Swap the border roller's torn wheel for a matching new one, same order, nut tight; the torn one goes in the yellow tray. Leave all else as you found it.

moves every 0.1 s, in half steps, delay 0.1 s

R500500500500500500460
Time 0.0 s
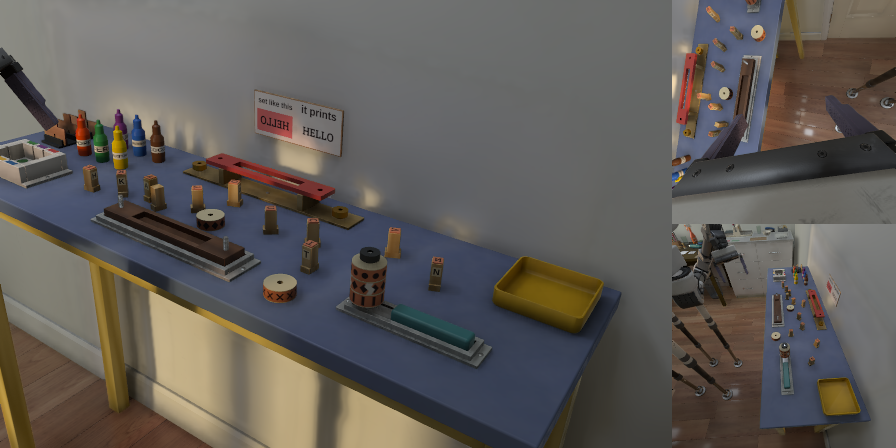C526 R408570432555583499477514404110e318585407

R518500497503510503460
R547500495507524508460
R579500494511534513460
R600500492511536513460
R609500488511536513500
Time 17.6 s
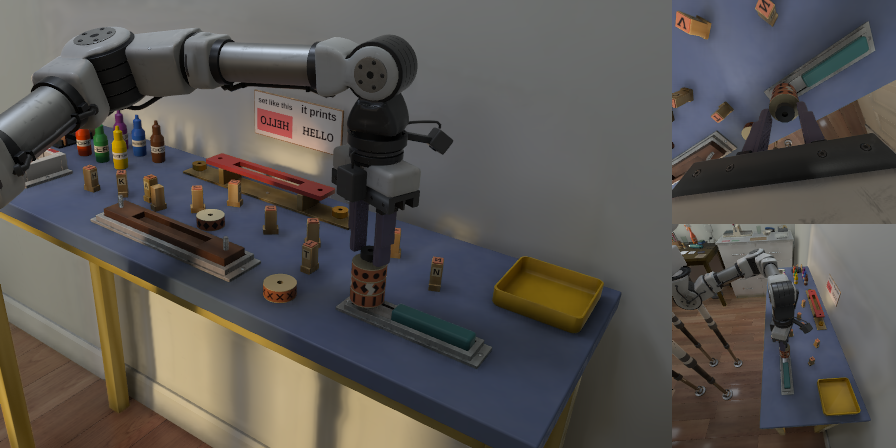C526 R513600429500600500549500413036e429552457

R500500500502614499500
R500500500502612499500
R500500500502612499500
R500500500501614502500e504496499
R500500500501614502500e499488498
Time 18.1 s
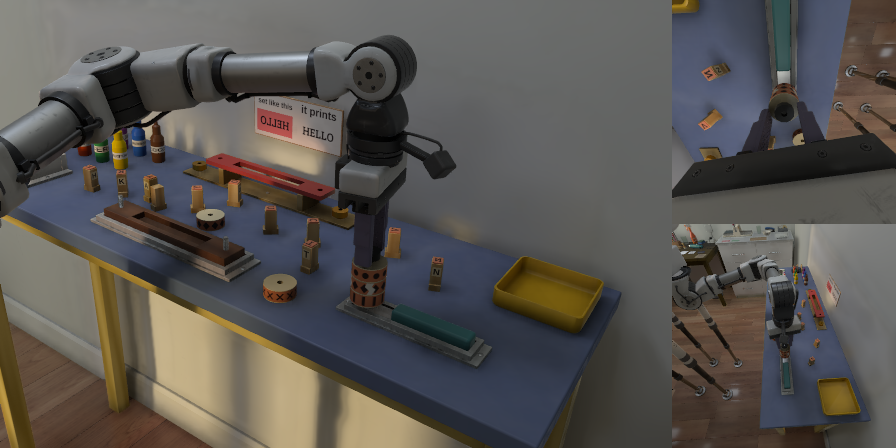C526 R513600429501600500451500413036e430558458

R500500500502614499500
R500500500502614499500
R500500500500614500500e500500500
R500500500500614500500e497488499
R500500500502614499500
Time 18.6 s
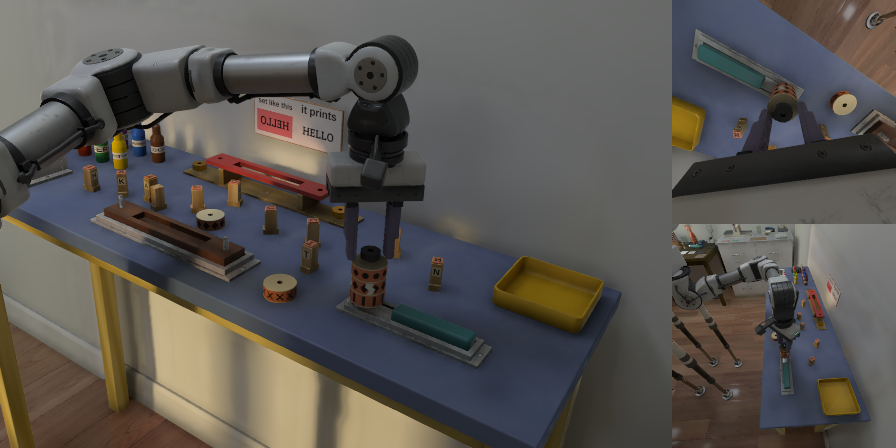C526 R513600429500600500400500497036e430557458

R500500500502614499500
R500500500500614500500e504512500
R500500500500614500500e499490498
R500500500502614499500
R500500500502612499500
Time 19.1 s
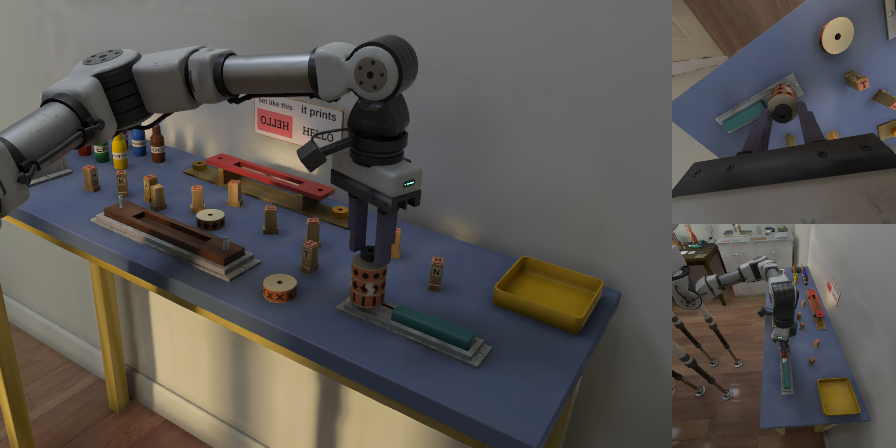C526 R513600429500600500446500584036e430557458

R500500500502606499500
R500500500500568500500
R500500500500526500500
hold
R500500500500500500485
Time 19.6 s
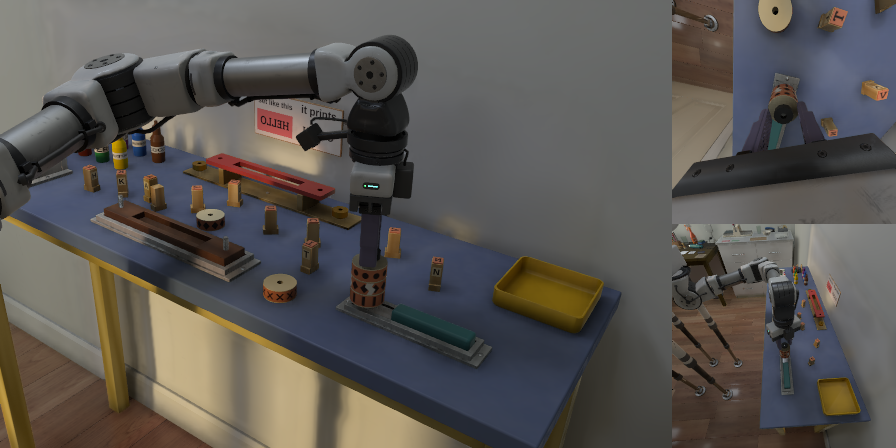C526 R513600429500600500514500599036e430559458

hold
R500500500
hold
hold
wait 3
R500500500500454500500
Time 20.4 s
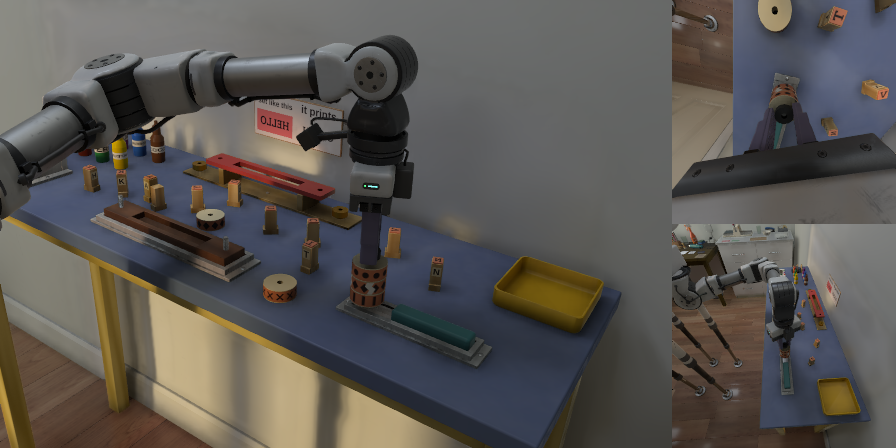C526 R513600429500600500514500599024e430559458

R500500500500408500500
R500500500500388500500
R500500500498386501500
R500500500498386501500
R500500500498386501500
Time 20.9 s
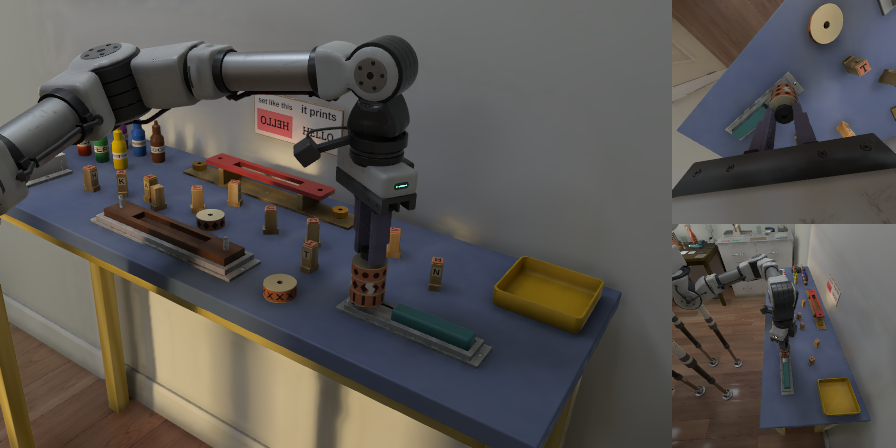C526 R513600429500600500445500584024e430556458

R500500500498386501500
R500500500499386498500
R500500500499386498500
R501500502498386501500
R501500502498386501500
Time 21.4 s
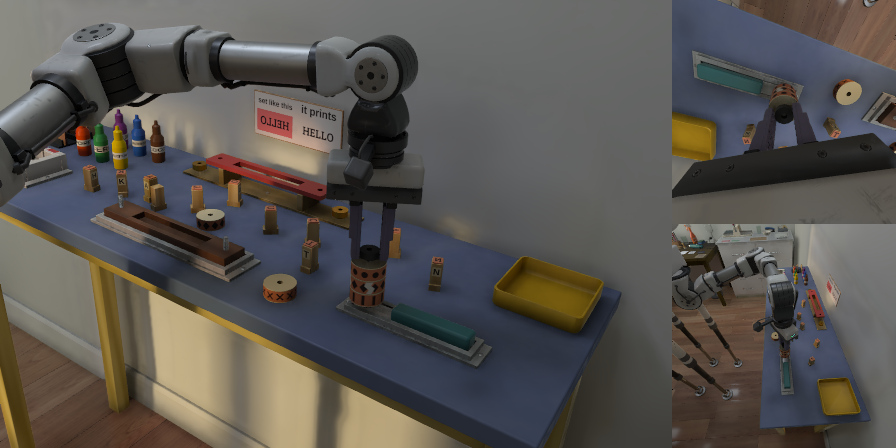C526 R513600429500600501400500496024e429549457

R500500500499386498500e492466490
R500500500499386498500
R500500500497386499500e498500501
R500502500498386501500
R500502500500386500500e499506503
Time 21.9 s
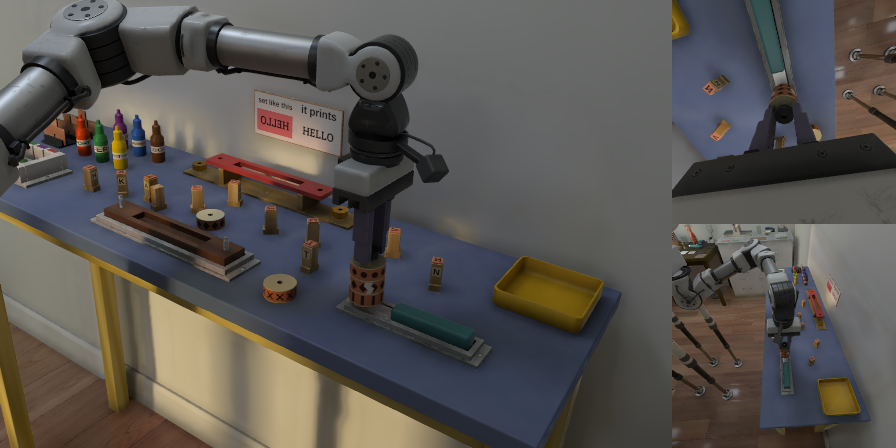C526 R513600429500600500452500412024e428543455

R500500500500386500500e499506503
R500500500499386498500
R500500500497386499500e499506503
R500500500497386499500
R500500500498386501500e500500500
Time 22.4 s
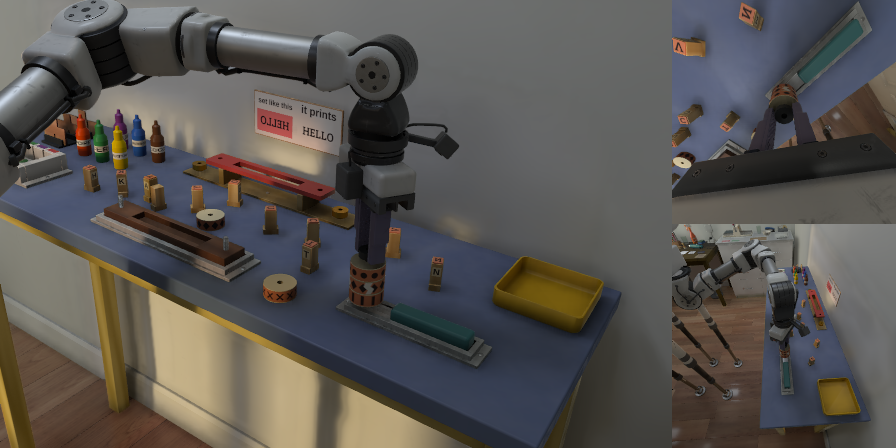C526 R513600429500600500550500414024e428544455

R500500500500386500500e501506502
R500500500500386500500
R500500500497386499500e497494499
R500500500498386501500e501504502
R500498500500386500500
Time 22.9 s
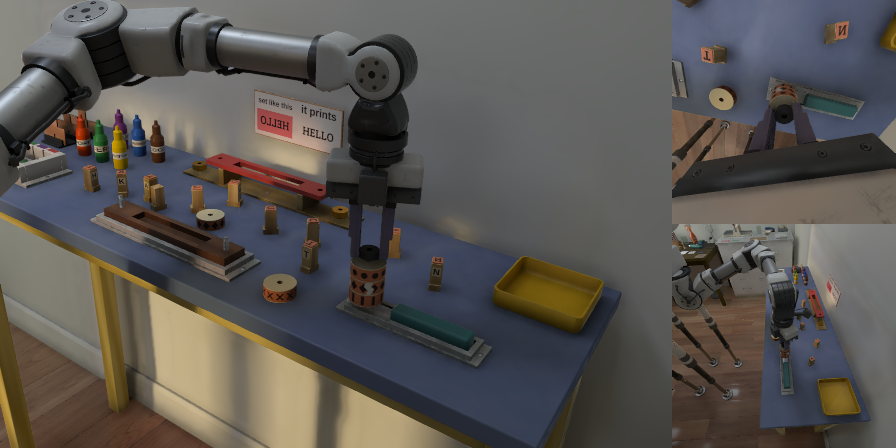C526 R513600429500600500600500499024e427543455

R502496499500386500500e497480493
R500496500500394500500
R500496500498432501500
R500496500500474500500
hold
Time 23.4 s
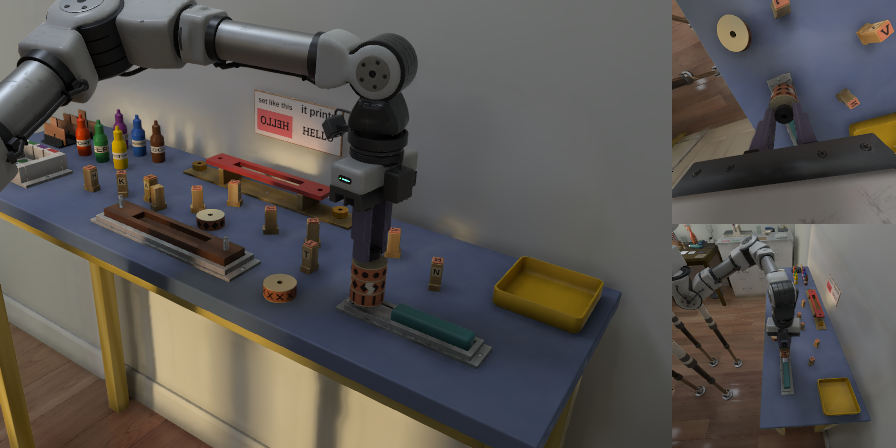C526 R513599429500600500563500577024e427539453

hold
hold
R500502500
R500504500499500498512
hold
hold
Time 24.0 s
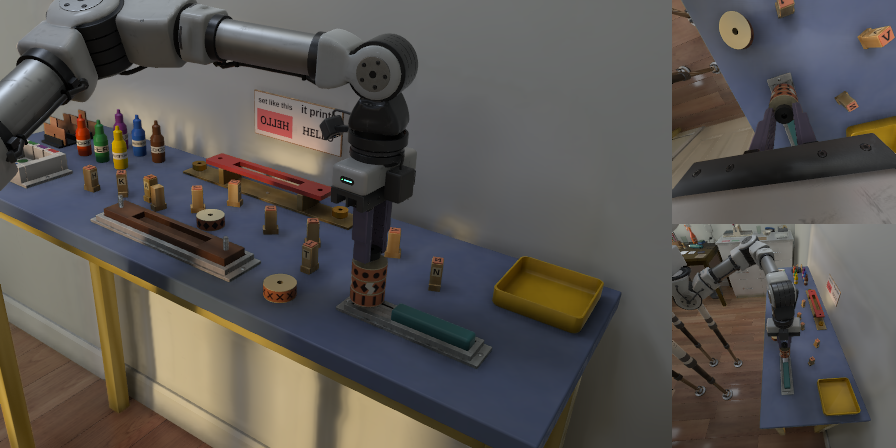C526 R513600429500600500562500579024e427539453

hold
R500500500500506500500
R500500500500544500500
R500500500500588500500
R500500500502610499500
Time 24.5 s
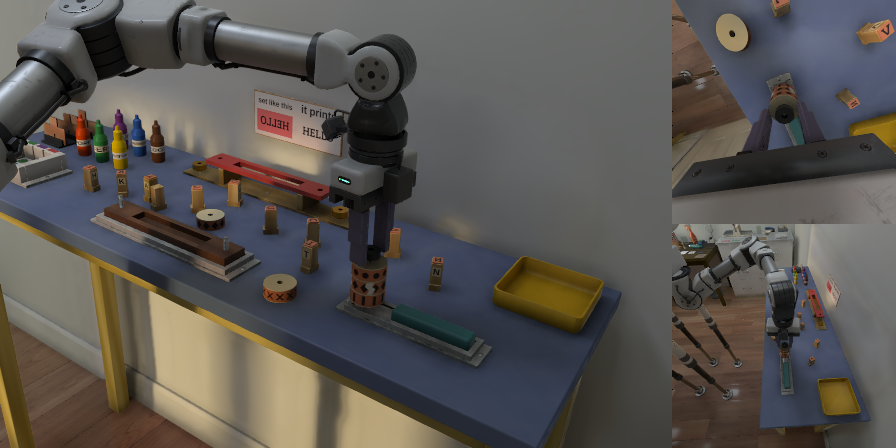C526 R513600429500600500571500571036e427540454

R500500500502614499500
R500500500502614499500
R500500500503614501500e508536510
R500500500502614499500
R500502500500614500500
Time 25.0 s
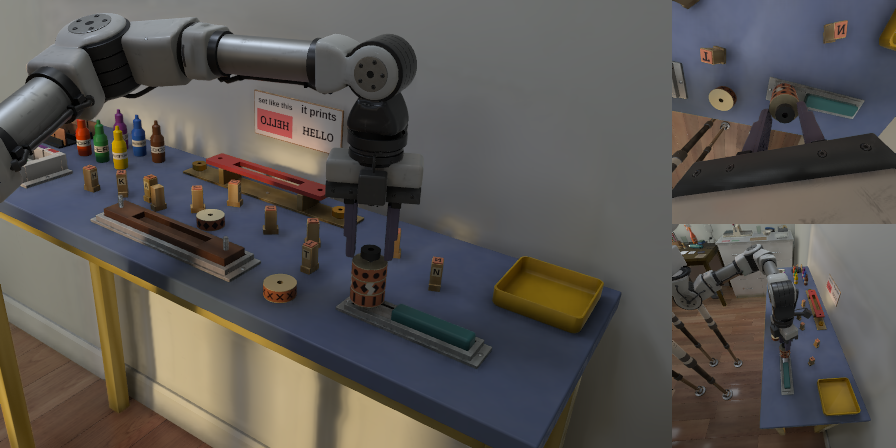C526 R513599429500600500597500477036e428548456

R500500500500612500500
R500500500502612499500
R500500500502614499500
R500500500502614499500
R500500500502614499500
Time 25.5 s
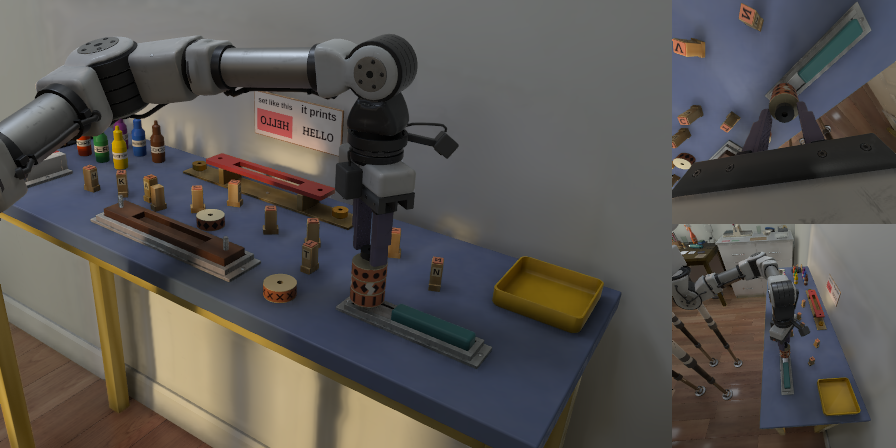C526 R513600429500600500531500405036e429555458

R500500500502614499500
R500500500500614500500e499492498
R500500500500614500500
R500500500502614499500
R500500500502614499500
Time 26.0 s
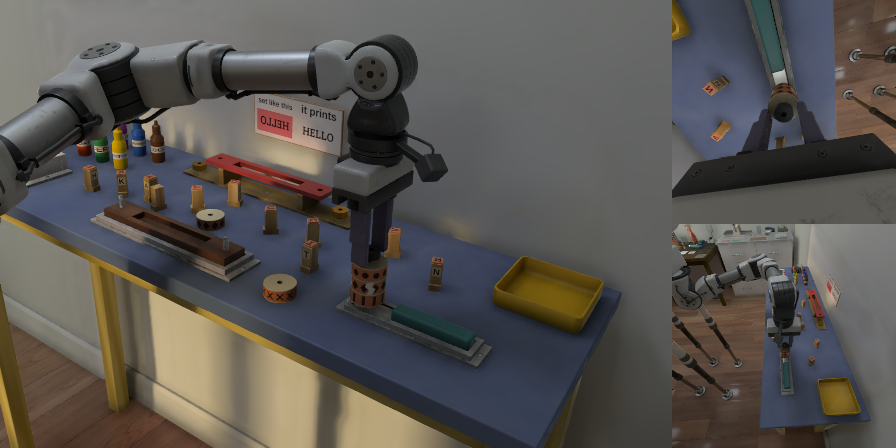C526 R513600429500600500434500424036e430556458

R500500500502614499500e499490498
R500500500502614499500
R500500500502614499500
R500500500501614502500
R500500500501612502500e501490497
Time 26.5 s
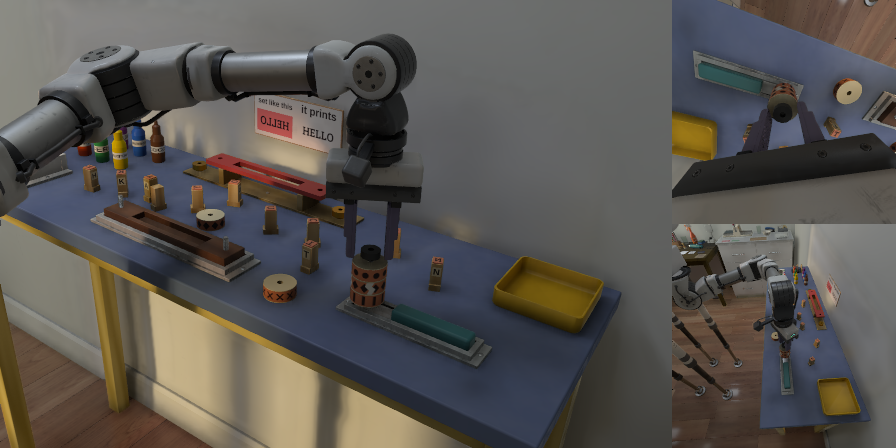C526 R513600429501600500402501517036e430558458

R500500500502612499500e495480498
R500500500502614499500
R500500500502614499500
R500500500500614500500
R500500500500606500500
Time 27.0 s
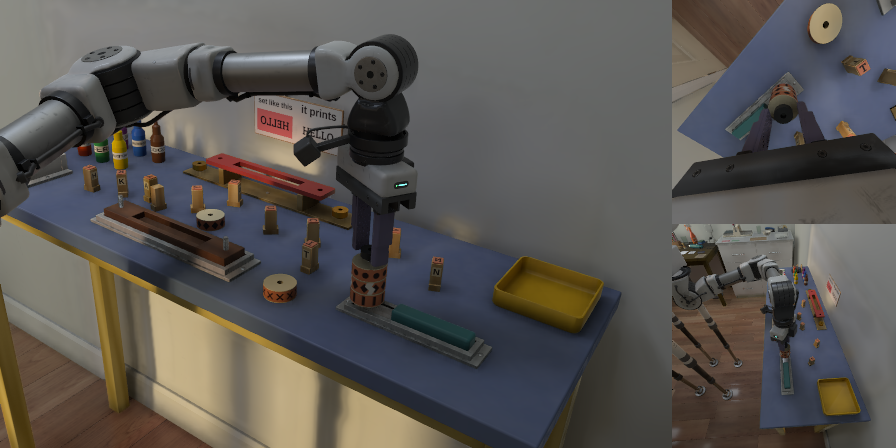C526 R513600429500600500464500593036e430558458

R500500500500568500500
R500500500502526499500
hold
R500500500500500500485
hold
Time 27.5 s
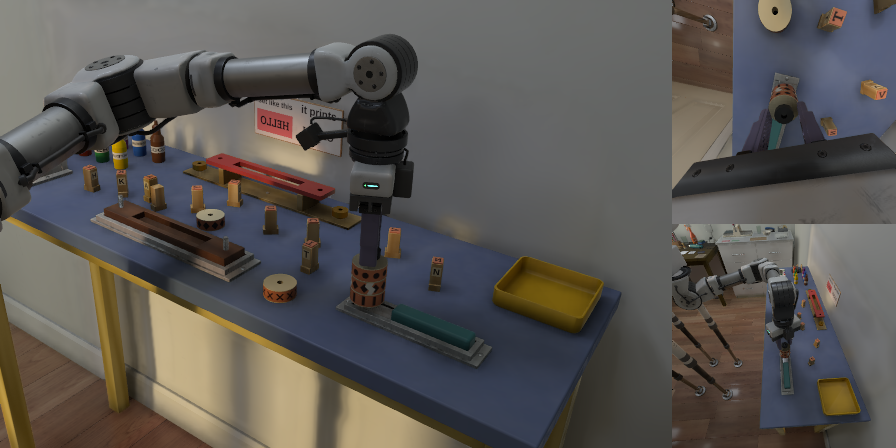C526 R513600429500600500514500599036e431560458

hold
hold
hold
hold
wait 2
R500500500500454500500
